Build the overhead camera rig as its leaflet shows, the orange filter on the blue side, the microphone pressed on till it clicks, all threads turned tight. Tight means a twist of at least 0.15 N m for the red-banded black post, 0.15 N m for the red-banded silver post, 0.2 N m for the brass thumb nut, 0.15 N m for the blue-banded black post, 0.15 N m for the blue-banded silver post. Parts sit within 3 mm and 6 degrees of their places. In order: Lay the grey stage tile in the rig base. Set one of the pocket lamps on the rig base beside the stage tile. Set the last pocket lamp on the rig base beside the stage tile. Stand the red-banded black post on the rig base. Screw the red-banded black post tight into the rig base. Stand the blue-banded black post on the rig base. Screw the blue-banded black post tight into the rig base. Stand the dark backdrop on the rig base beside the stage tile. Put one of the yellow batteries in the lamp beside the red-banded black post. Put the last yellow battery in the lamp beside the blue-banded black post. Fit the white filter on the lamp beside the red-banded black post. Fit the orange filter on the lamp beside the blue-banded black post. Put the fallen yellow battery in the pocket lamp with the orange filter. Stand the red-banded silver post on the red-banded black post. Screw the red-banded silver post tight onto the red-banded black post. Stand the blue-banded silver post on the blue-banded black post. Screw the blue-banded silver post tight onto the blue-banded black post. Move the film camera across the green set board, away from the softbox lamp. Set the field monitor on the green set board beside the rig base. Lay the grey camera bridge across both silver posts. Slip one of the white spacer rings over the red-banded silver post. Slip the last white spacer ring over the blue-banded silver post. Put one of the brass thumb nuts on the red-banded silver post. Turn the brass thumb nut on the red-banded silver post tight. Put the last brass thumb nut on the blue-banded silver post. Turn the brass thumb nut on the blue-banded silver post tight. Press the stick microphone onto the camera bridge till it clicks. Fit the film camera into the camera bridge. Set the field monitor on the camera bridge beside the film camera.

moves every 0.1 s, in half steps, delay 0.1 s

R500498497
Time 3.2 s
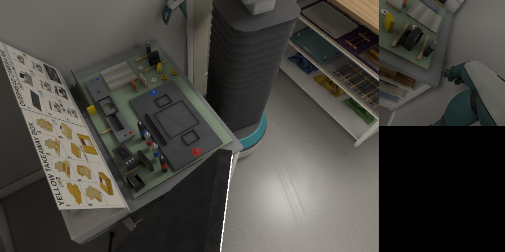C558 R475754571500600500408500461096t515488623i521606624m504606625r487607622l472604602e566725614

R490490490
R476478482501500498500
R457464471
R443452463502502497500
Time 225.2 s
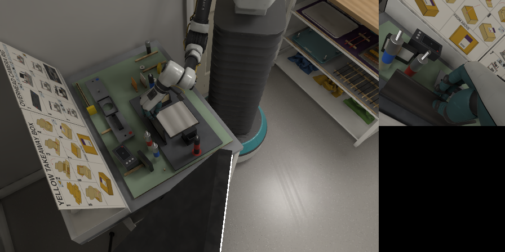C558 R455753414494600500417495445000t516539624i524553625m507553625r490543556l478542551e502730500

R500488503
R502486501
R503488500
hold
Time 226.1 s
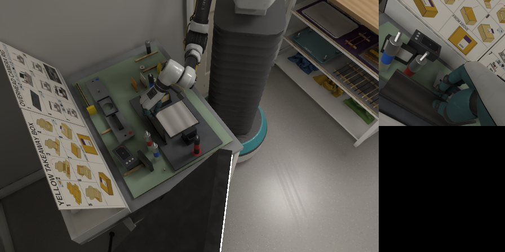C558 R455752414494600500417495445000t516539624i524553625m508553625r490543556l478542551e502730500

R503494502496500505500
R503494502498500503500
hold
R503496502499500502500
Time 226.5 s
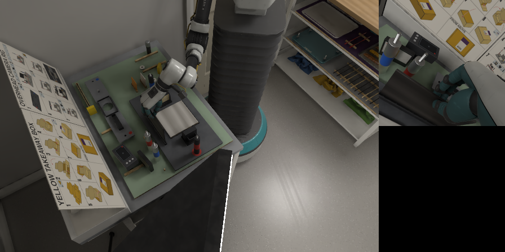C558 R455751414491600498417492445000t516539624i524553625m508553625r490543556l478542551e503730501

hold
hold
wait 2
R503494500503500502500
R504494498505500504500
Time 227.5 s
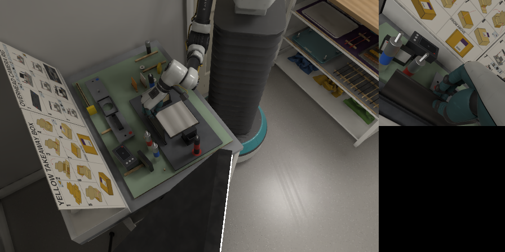C558 R455751414488599501417491445000t516539624i524553625m508553625r490543556l478542551e504730500

R502504501
R503504502
R504504501
R504502498
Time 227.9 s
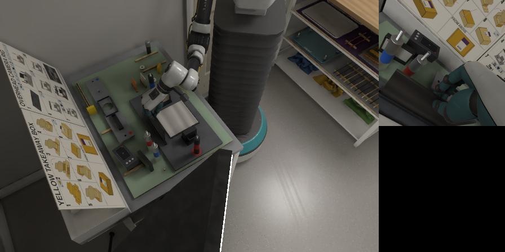C558 R455753414488599502417491445000t516539624i524553625m508553625r490543556l478542551e505730500

R505500496
R504498498498500499500
R502500501497500498500
R498502506495500496500
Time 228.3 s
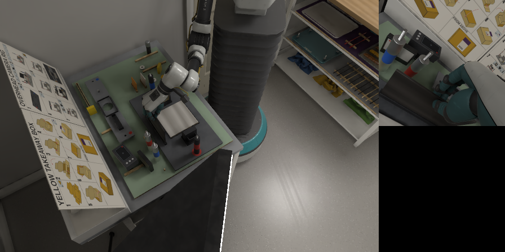C558 R456753413489599501417491445000t516539624i524553625m508553625r490543556l478542551e505730500

R498502509494500498500
R500504507494500498500
R501506506
R500506503
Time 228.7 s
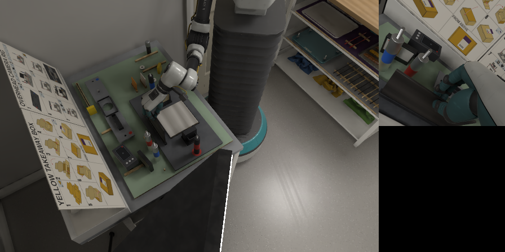C558 R455755414491600497417491445000t516539624i524553625m508553625r490543556l478542551e504731502

R502508501
R502506501
hold
hold
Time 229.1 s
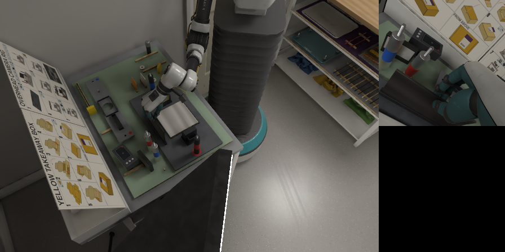C558 R455757414491600497417491445000t516539624i524553625m508553625r490543556l478542551e504731503

hold
Rt501510497i498494498m499495498
Rt500499500i500499500m500499500
Rt500498500i500502500m500502500
Rt500496500i500504500m500504500
Rt500495499i500508499m500508499r500499502l500499502
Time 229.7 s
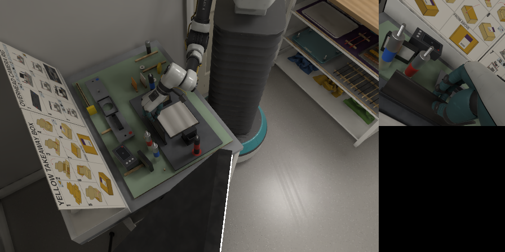C558 R455757414491600497417491445003t516536624i524554626m508555625r490543556l478542551e504731503

Rt499496500i500506500m499506500r500496504l500499504
Rt499498500r500499505l500499503
Rr500499503l501498503
Rr500501504l501498503
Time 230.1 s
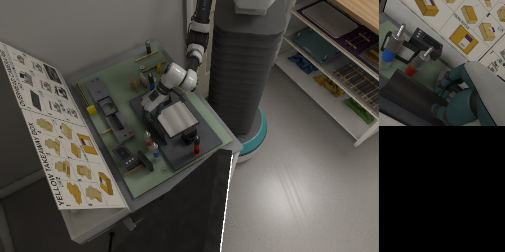C558 R455757414491600497417491445014t515532624i524561626m507561625r490541560l478540555e504731503

Ri499500500l501499503
Rr500501503
Rr500500502l500500502
hold
R502494501r500499501
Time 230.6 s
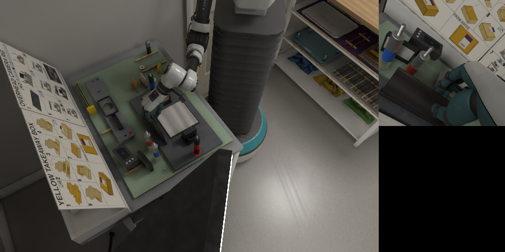C558 R455757414491600497417491445014t515532624i523561626m507561625r490541565l479539559e504731503

R500478503r500499501
R499458504
R489440512500502500500
R475432521
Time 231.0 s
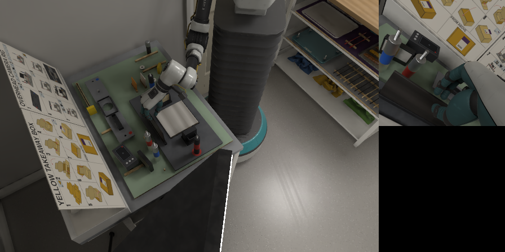C558 R455752415491600497417491445014t515532624i523561626m507561625r490540566l478538559e503731503

R458444533499504502500
R446466542499506502500
R449486542
R459494535500504500500
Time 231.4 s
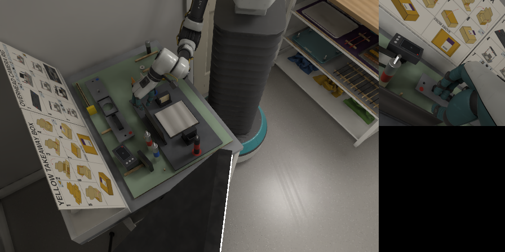C558 R445743421490599497415490448014t515532624i523561626m507561625r490540566l478538559e494730505

R479498519
R494498508
hold
hold
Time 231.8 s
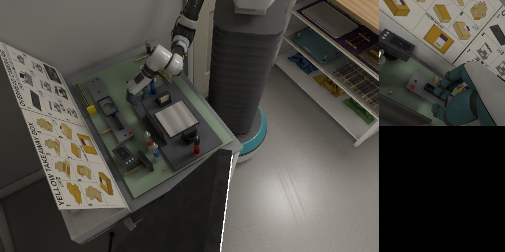C558 R441743425490599497415490449014t515532624i523561626m507561625r490540566l478538559e487729510

hold
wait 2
R500498500
hold
hold
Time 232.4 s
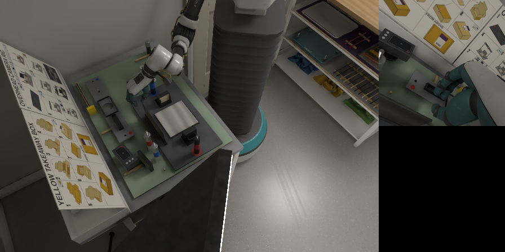C558 R441743425490599497415490449014t515532624i523561626m507561625r490540566l478538559e487729510

hold
Rt500499501i501502501m500499500
Rt500490503i500513503m499493494
Rt499474503i498529502m498482476
Rt500463499i495536498m499485461
Rt500467496i495529495m500494462
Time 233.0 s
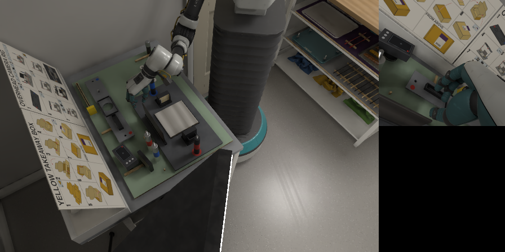C558 R441743424490599497415490449028t515521627i523577629m506551615r490540566l478538559e487729510

Ri494516496m501499478
hold
Rm501500495
Ri499500500
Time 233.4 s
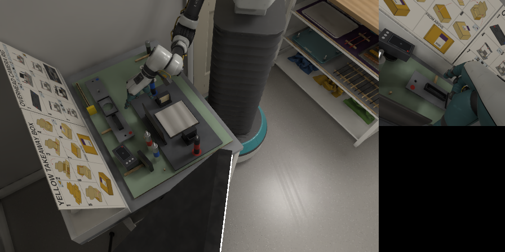C558 R441743424490599497415490449071t515489623i516606624m506543578r490540566l478538559e487729510

hold
hold
R488498513499502502500t500516502i499488502
R468500526499504502500
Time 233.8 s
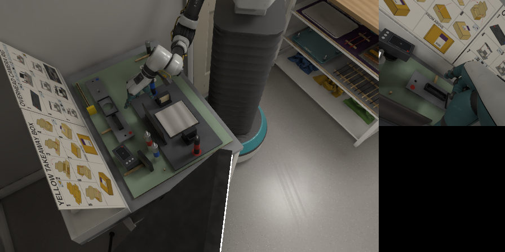C558 R441743425490599497415490449071t515489623i515605624m506544574r490540566l478538559e487729510

R446504542499504502500t500513500i500487500
R435506551499506502500t500508500i500489500
R427508558499508502500t500509500i500489500
R423506560499508502500t500505500i500496500
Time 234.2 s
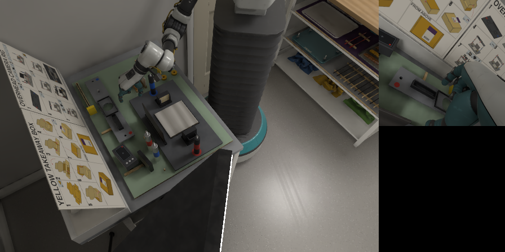C558 R429745433489599497413489452044t515507625i515587625m506544574r490540566l478538559e477726519

R424506558499506502500t501511499i501491500m500500498r500500498l501501498
R429506555498506503500t500498500i500499500m500499500r500500501l500501500
R443506547499506502500t500506499i500491499m500500499r500500499
R457502535499506502500t500498500i500501500m500500501r500500501
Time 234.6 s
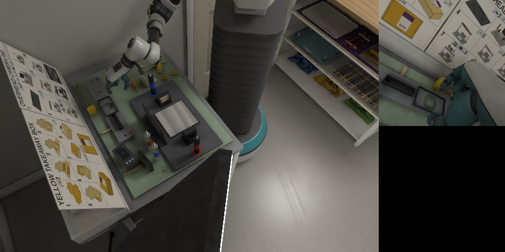C558 R414747444487599496411487457034t515513625i515580626m506543573r490540565l479539559e460715534

R477498518i500502500
R492498507
hold
hold
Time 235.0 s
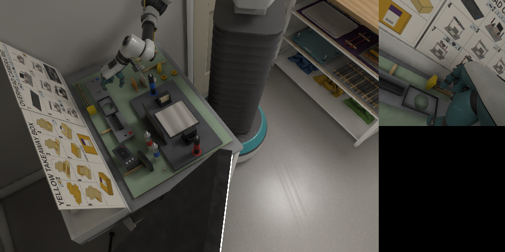C558 R409747448487599496410487459034t515513624i515580625m506544574r490540566l478539559e454708540

hold
hold
B499500501
B496497509
B488493525
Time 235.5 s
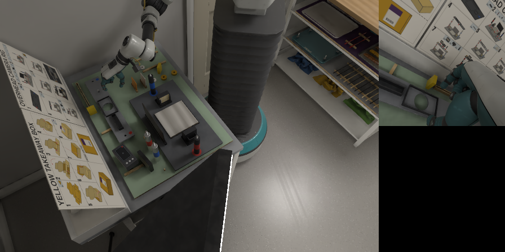C558 R410748448487599496410487458034t515513624i515581625m506544574r490540566l478539559e454708540

B480488543
B473483558
B469480566
B467479570
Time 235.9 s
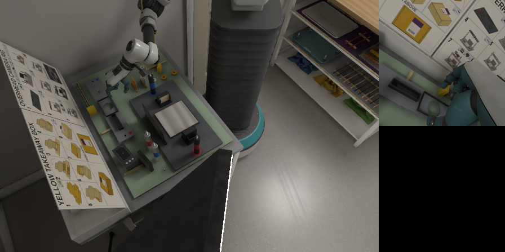C558 R417748438488599494416487447034t515513624i515581625m506544574r490540566l478539559e450707536

B468480568
B472482560
B478486548
B486491531
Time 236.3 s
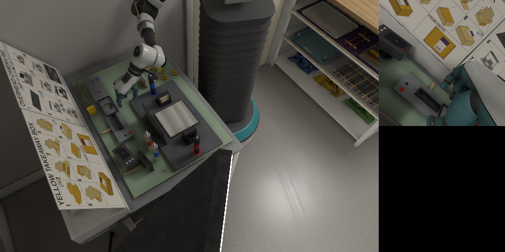C558 R429747426489599492427486433034t515513624i515581625m506544574r490540566l478539559e444708528

B494497513
hold
hold
hold
